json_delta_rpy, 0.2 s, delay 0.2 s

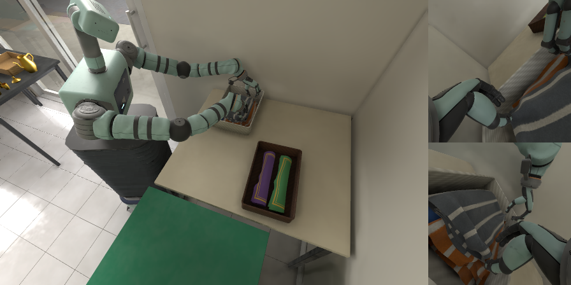R 674 46 70, 22 -4 -98, 42 91 6, 38, tips 13 14 105, 18 65 105, 3 64 105. L 745 203 71, 14 -6 -99, -93 34 -15, 24, tips 13 -21 104, 18 -57 105, 4 -58 105. Base. Camera 555 -723 838, -4 61 -79, 100 -2 -7

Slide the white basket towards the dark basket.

{"right": {"position": {"x": -10.6, "y": -3.8, "z": 17.8}, "rotation": {"roll": 0.4, "pitch": 0.0, "yaw": -1.7}, "grip": 0.47}, "left": {"position": {"x": -7.6, "y": -2.9, "z": 17.1}, "rotation": {"roll": 0.1, "pitch": -1.0, "yaw": -1.3}}}
